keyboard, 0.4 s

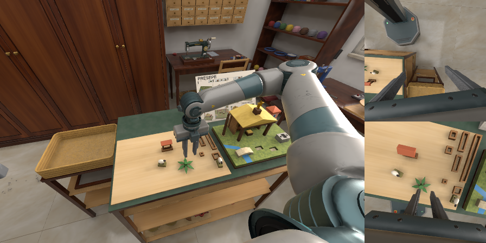R 36 536 392, 1 100 -1, 95 -1 31, 32. L -467 298 135, 0 100 0, -89 0 -45, 128. Base. Head -27 41. Camera 1447, 0 66 75, 100 0 0

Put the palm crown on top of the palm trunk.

R> a12 f32 s4
